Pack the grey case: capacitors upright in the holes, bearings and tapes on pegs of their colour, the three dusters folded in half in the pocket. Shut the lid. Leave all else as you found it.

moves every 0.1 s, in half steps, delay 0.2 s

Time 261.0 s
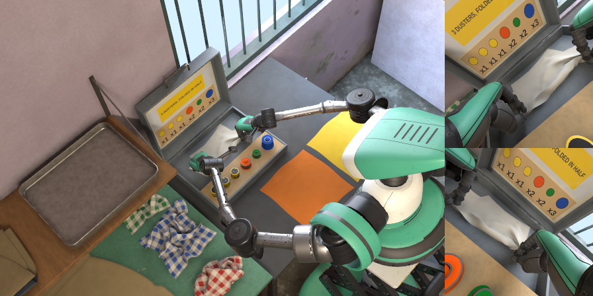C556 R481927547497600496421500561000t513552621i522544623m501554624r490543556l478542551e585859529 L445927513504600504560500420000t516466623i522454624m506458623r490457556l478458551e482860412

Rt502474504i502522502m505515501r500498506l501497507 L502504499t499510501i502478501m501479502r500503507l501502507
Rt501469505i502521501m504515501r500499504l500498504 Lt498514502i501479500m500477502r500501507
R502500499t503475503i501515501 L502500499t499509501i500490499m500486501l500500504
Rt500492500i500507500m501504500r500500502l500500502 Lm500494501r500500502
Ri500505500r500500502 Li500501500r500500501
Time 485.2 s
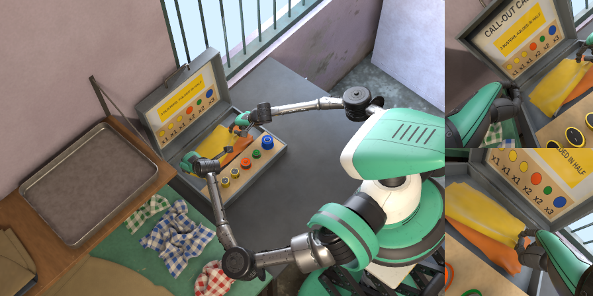C556 R482924549505600494423507563000t532578595i529609621m506540564r490537559l478537554e582855528 L439899497496600509565509424000t533422595i529390621m506460564r490462558l478463554e479863393

R509500492
R509498492497500500500
R509498492
R509498492499500498500
R509500492497500497500
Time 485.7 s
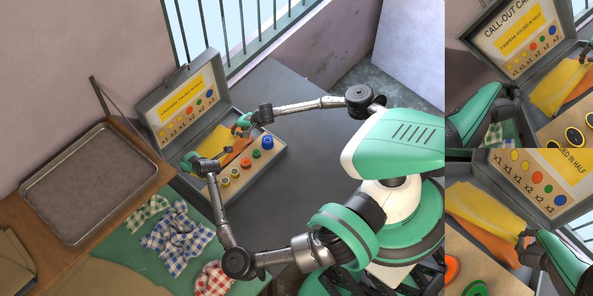C556 R484924548505600493423508563000t532578595i529609621m506540564r490537559l478537554e584855530 L439899497496600509565509424000t533422595i529390621m506460564r490462558l478463554e479863393

R509498492
R509498492499500498500
R511498494499500498500
R511498494497500497500
R509498492
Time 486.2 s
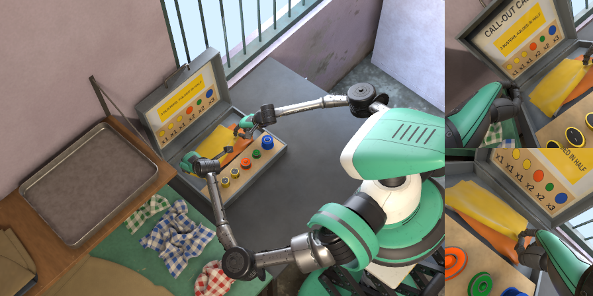C556 R487923546507599492423510563000t532578595i529609621m506540564r490537559l478537554e586854532 L439899497496600509565509424000t533422595i529390621m506460564r490462558l478463554e479863393

R508498494499500498500
R508498494499500498500
R508498494499500498500
R509498495497500497500
R509498495
